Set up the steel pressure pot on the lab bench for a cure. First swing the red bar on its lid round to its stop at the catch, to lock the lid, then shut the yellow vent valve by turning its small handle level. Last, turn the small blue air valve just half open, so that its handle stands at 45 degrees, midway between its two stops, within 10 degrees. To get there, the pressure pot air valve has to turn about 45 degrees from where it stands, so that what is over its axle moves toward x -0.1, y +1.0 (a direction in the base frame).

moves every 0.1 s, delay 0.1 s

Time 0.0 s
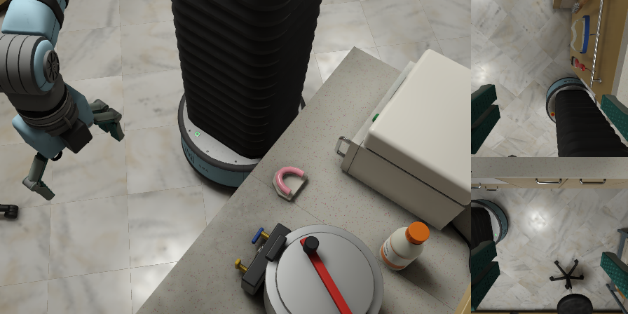C563 R444661329500600500440500420120e454602389 L652687462500600500440500420120e605640497

hold
R500501500
R501507501499501498500
R503516501499501496500
R509528500498501492500
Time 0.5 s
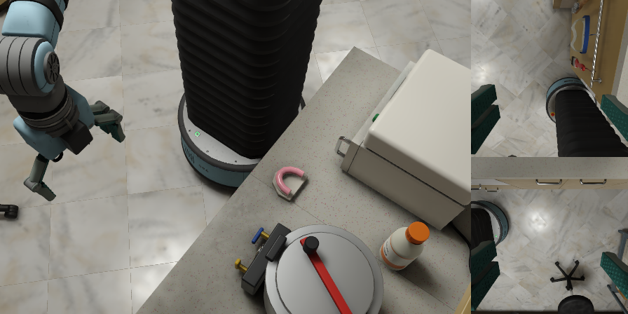C563 R444664329503600499439501421120e452604389 L652687462500600500440500420120e605639497

R520537498496501489500e484526506
R538542493493499486500e483536508
R560541487490497483500e490543506
R579531483488496480500
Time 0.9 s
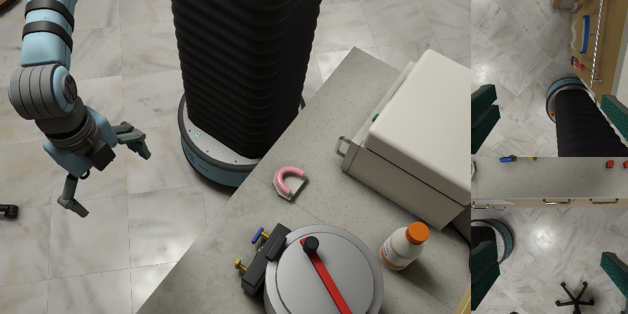C563 R455678328517598493440505420120e448612391 L652687462500600500440500420120e605639497

R599517479485495478500
R607497478483494477500
R608480479483494477500
R594469484484495479500
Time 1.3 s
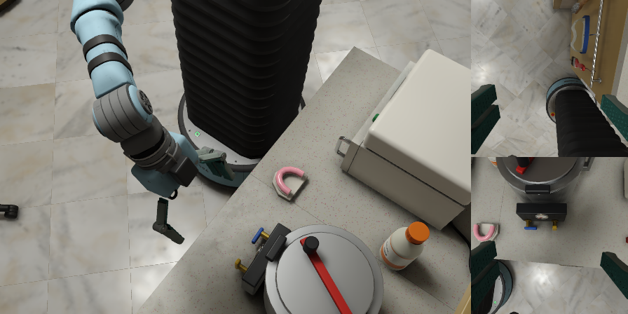C563 R494683319544587477447504415120e451630391 L652687462500600500440500420120e604640497

R573467489486497483500 L500500501
R547475494490498488500
R522486497495499493500
R506495499
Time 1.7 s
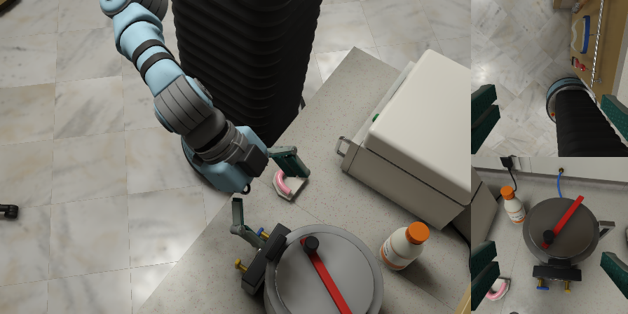C563 R520672315560572467451500413120e462638389 L652687462500600500440500420120e605640497

R500498500499500498500
R500499500
R501500500500500499474
R505508498
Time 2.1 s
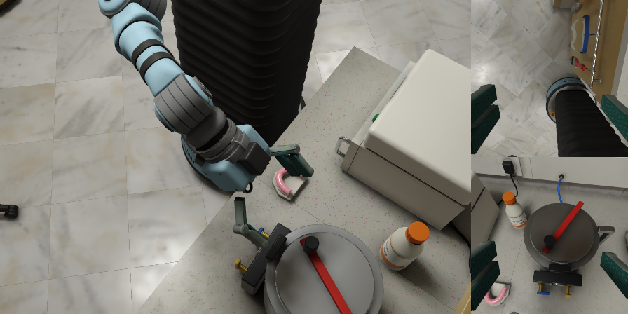C563 R520671315562571466451500413120e462639389 L652687462500600500440500420120e605640497

R509519495499500500460
R513527492499500500460
R515531491499500500460
R515529491500500500479
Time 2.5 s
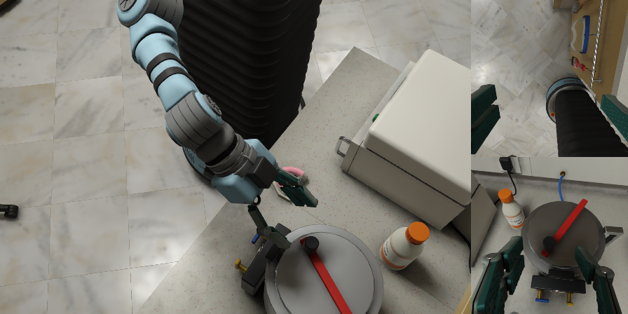C563 R525681312563570466452500412053e471644389 L652687462500600500440500420120e605640497

R514526492500500500485
R513520493
R512515494
R509510496
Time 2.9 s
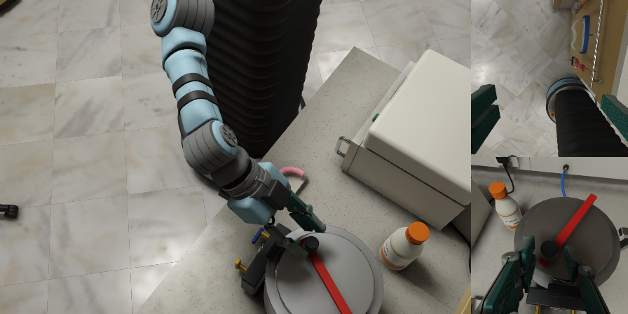C563 R530689309563570467453501412038e480644388 L652687462500600500440500420120e605640497

hold
R501501499
R499499499499501501462
hold
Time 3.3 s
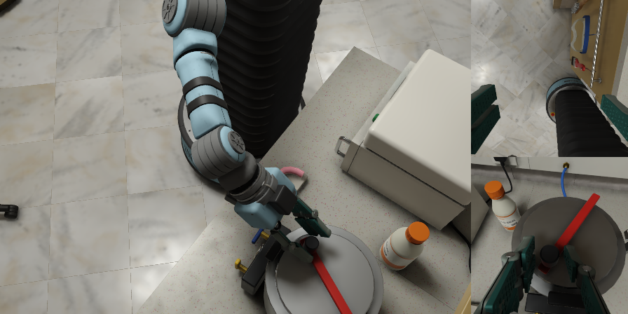C563 R532691308563570466452500412038e485642387 L652687462500600500440500420120e605640497

R500500500500500500500
hold
hold
R502500500500506500500
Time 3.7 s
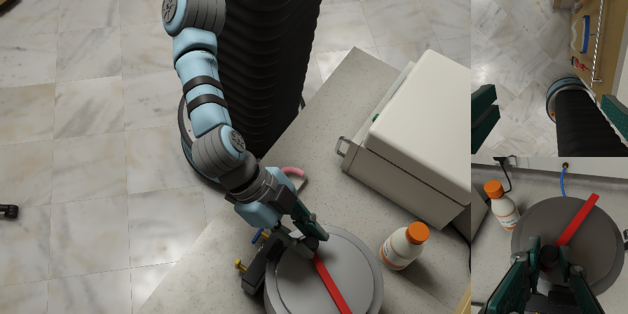C563 R532691308562570466452500412023e485643387 L652687462500600500440500420120e605640497

R506500502500514500500
R509500503500518500500
R510500503499518499500
R511500502499517498500
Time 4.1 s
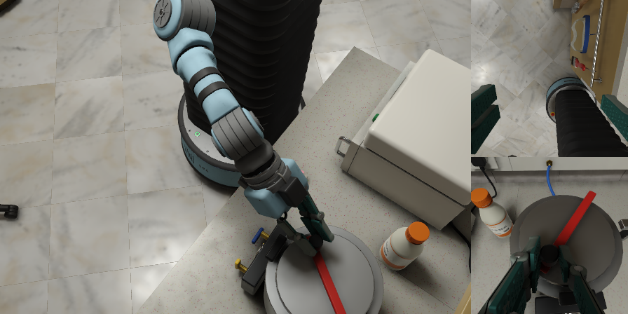C563 R534691310553571454435499424023e480650391 L652687462500600500440500420120e605640497

R512501502499517498500
R512501501500518498500
R512500500500518498500
R513500498500517498500
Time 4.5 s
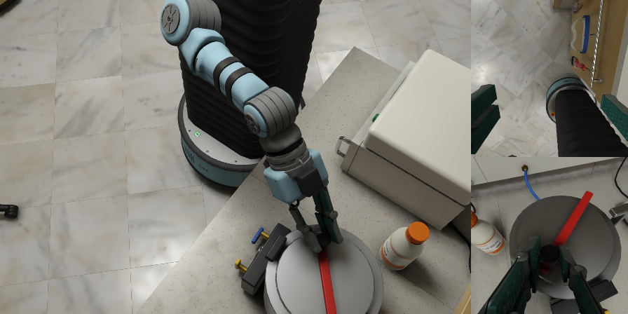C563 R538691311537570440416499446023e483656395 L652687462500600500440500420120e605640497

R513500497500517499500
R512500496500517499500
R512500496500517499500
R511501495500517499500
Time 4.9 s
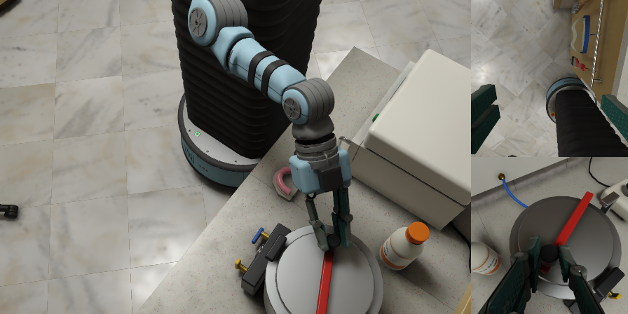C563 R543691310517570431403499475023e498659398 L652687462500600500440500420120e605640497

R511501494500518499500
R510501493500517499500
R509501492500517499500
R507501493500512499500
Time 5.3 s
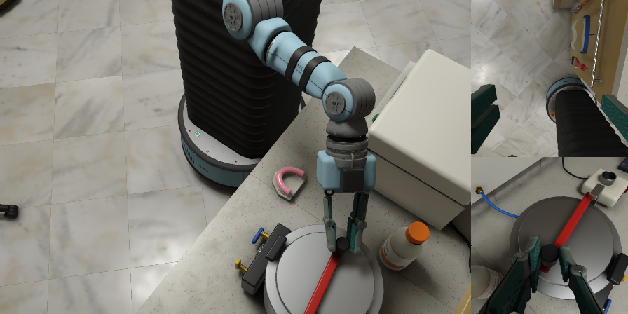C563 R546691309500570428400499499023e509655398 L652687462500600500440500420120e605640497

hold
hold
hold
R501501496500501499529
